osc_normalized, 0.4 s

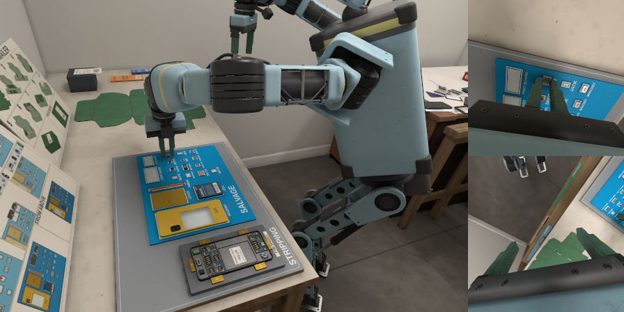R 425 77 271, 0 0 -100, 0 100 0, 110. L 517 401 31, 2 -3 -100, -71 -71 0, 15. Base. Camera 50 990 518, 32 -77 -56, -91 -42 5

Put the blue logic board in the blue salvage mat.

[0.000, 0.000, 0.000, 0.000, 0.000, 0.000, -1.00, -0.147, 0.131, 0.122, 0.050, 0.045, 0.000, 0.34, 0.000, 0.000, 0.000]
